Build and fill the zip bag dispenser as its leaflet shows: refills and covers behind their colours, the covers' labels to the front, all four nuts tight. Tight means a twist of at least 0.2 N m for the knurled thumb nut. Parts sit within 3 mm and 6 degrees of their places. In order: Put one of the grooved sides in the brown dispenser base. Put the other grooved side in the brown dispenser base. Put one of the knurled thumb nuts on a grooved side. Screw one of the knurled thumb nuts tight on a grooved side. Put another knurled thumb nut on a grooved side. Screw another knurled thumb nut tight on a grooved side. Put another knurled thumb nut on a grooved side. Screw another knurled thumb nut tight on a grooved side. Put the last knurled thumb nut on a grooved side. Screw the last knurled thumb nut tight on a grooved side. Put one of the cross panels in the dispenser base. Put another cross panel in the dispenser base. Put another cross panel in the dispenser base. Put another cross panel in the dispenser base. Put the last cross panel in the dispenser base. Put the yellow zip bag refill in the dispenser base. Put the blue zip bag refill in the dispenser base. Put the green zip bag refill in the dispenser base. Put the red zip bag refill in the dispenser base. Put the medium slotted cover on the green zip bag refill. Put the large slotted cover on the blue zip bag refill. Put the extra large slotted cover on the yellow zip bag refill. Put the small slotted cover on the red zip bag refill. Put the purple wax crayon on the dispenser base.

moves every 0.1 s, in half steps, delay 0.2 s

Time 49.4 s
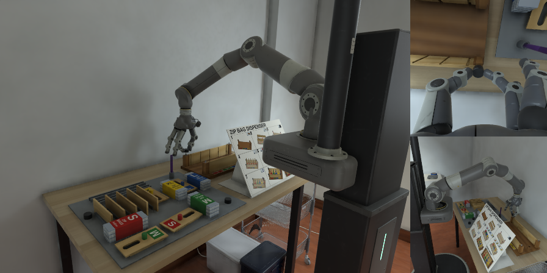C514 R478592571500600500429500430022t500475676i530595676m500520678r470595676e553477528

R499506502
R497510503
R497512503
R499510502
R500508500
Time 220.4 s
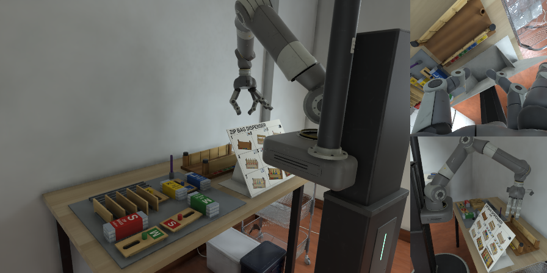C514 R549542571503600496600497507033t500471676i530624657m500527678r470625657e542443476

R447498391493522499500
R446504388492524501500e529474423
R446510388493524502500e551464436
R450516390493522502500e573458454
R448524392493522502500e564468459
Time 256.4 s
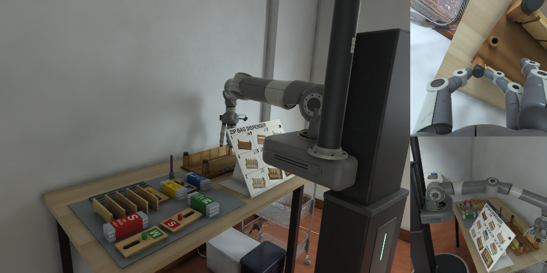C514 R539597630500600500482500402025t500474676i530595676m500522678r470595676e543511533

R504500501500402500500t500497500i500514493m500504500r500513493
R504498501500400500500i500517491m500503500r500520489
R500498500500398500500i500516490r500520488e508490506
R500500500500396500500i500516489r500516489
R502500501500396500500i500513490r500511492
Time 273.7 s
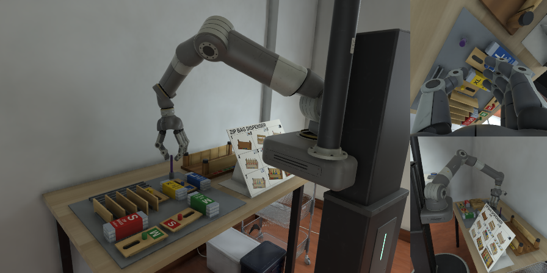C514 R465586516514599499598486489027t500469676i530519678m500519678r470519678e511474446

R428504388500456497500t500505498i500496499m500496499r500496499
R428504388501458498500t500504500i500499500m500499500r500499500
R428506388500460497500t500505499i500498500m500498500r500498500
R428506391500460497500t500512496i500495498m500495498r500495498e493534458
R430508390500460500500t500502500i500501500m500501500r500501500
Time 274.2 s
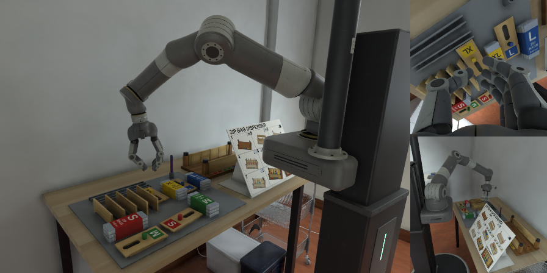C514 R446587485517598505594482529015t500478675i530517678m500516678r470517678e510479433

R428508388500462500500t500502500i500499500m500499500r500499500
R428510388501464498500t500505498i500498499m500498499r500498499
R430516395501466498500t500498502i500502501m500502501r500502501
R435522399500470500500t500497502
R454528427499478502500
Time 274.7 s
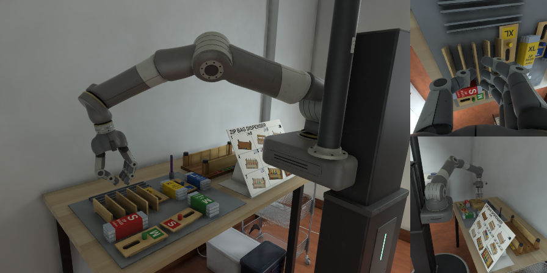C514 R426590454516598512577480560006t500484674i530514677m500514677r470514677e507492425

R478534464499488502500
R492530491m500501500
R496518502
R499506502
hold
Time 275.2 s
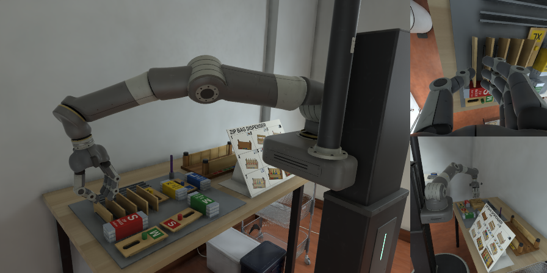C514 R419597444515598514570480568013t500481676i530517678m500517678r470517678e504503425

R501498498
hold
hold
R500500503
hold
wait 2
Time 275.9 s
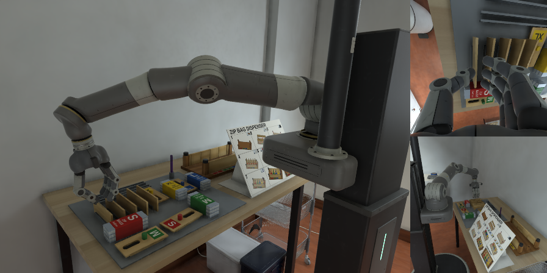C514 R419597444514598514571480568013t500481676i530517678m500517678r470517678e504503425

hold
hold
R503498500
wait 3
R501520498
R504538498
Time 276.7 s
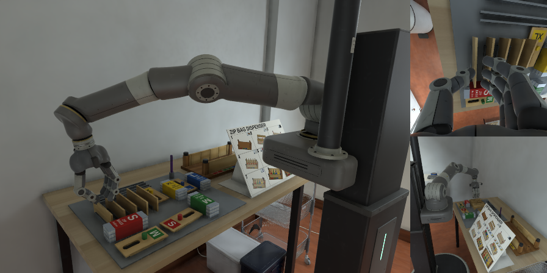C514 R419597444514598514571480568013t500481676i530517678m500517678r470517678e504502425

R503544497
R501538498
R500522500500498500500
hold
hold
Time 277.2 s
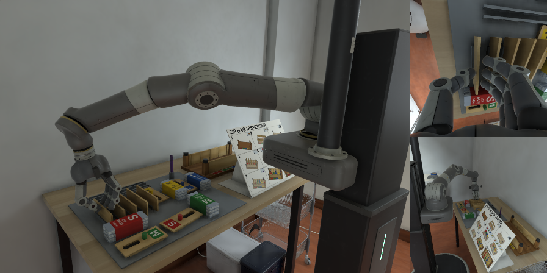C514 R420606444515598514571480568013t500481676i530517678m500517678r470517678e503508425

hold
R501500498t500505500i500495500m500495500r500495500
hold
Rt500505500i500495500m500495500r500495500
Rt500505500i500495500m500495500r500495500
Rt500499500i500494500m500495500r500495500
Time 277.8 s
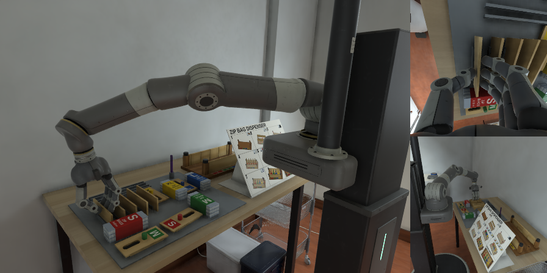C514 R420606443514598514570480568006t500484676i530513678m500513678r470513678e504508425

R500500503t500504498i500498499m500498499r500498499
R500500503t500513494i500495497m500495497r500495497
Rt500522490i500492496m500492496r500491496
R500486500t500523489i500489495m500490495r500489495
R500464500m500489495
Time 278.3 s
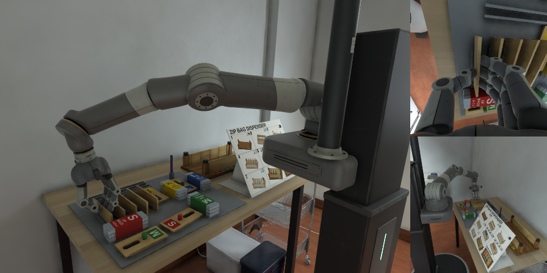C514 R420606444514598514570480568001t500486675i530510678m500511678r470510678e504508425

R507436508i500488495
R518412522
R536412544
R555434569e529414493
R568456588e531420499
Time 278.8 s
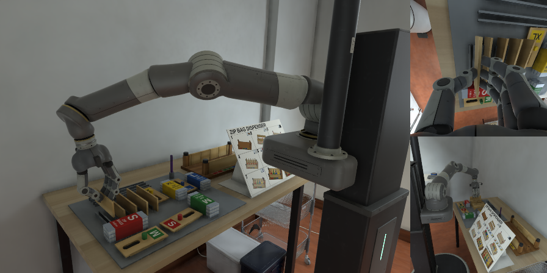C514 R422591447514598514570480569000t500487675i530510678m500510677r470510678e507492423

R576466597e531424509
R579472602498500499500e529430518
R583476605
R581482606
R581484606
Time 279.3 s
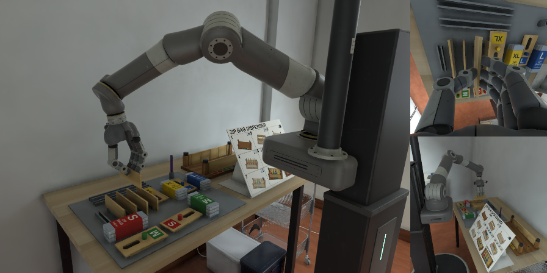C514 R442580472513598513570482569000t500487675i530510678m500510677r470510678e516471427

R581486606
R583488605500500500500
R583490605
R583492605
R583494605
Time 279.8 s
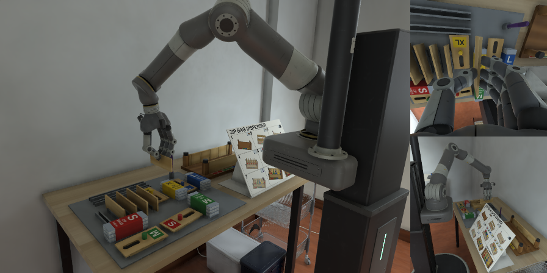C514 R464577501513598512570482569000t500487675i530510678m500510677r470510678e522459439

R581494606500502500500
R581494606
R581496606500500500500
R583498605
R583498605e511498563
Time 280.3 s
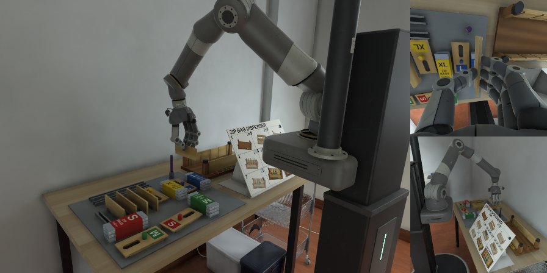C514 R487575530513598512571483569000t500487675i530510678m500510677r470510678e525454456

R583500605500500503500e511502566
R581502604e512504571
R583502605500500500500
R581504606
R581506604
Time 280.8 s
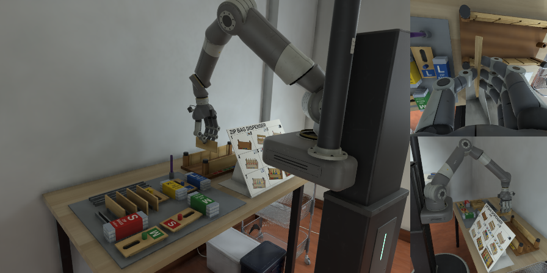C514 R509575559512599511571484569000t500487675i530510678m500510677r470510678e529454475

R581508604
R581510604502500501500
R581514604500500503500
R579518602
R576524597
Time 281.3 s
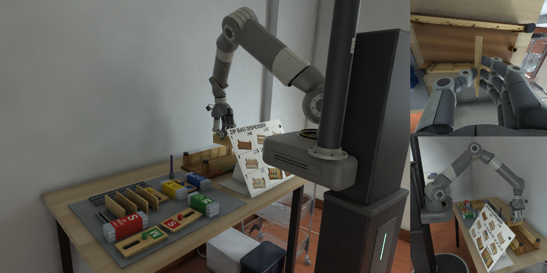C514 R531578588512599510571484569000t500487675i530510678m500510677r470510678e535461499

R563528581
R540528553
R518522525
R505512509
R503506503
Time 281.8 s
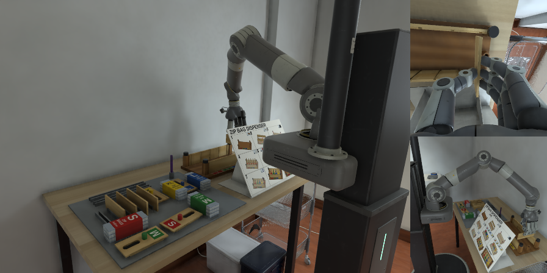C514 R548585609511599510571485569000t500487675i530510678m500510677r470510678e542471515

R502502501
hold
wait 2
R498500499
hold
hold
